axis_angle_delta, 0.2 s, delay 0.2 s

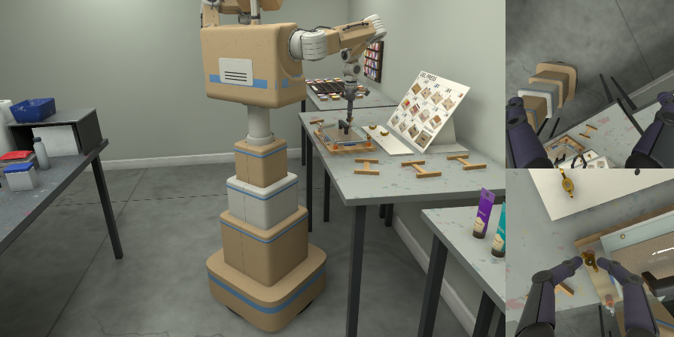R 411 -221 895, 0 0 -100, -90 -43 0, 21, tips 0 -19 146, 0 18 147. L 391 430 1130, 0 0 -100, 98 18 0, 126, tips 0 101 127, 0 -103 129. Base. Camera -1158 -1090 1412, 65 65 -40, 68 -73 -6

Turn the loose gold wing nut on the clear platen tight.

right position: 0.0 0.0 -0.1; rotation: 0.01 0.00 -1.00 49.1; gripper: 2.1; thumb: 0.0 0.0 0.0; index: 0.0 0.0 0.0
left position: 0.0 0.0 0.0; thumb: 0.0 0.1 -0.1; index: 0.0 0.0 0.0
base: 0.0 0.0 0.0
